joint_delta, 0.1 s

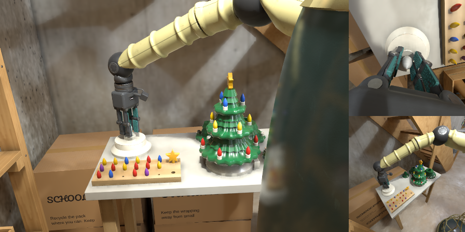R joints 107 2 44 57 -48 -65 5, 949 31 83, 1 -1 -100, -54 84 -1, 28. Torso joints 621. Base. Camera -21 276 504, 85 -37 -36, -42 -91 -6

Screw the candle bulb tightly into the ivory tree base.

R485516543504453486246500
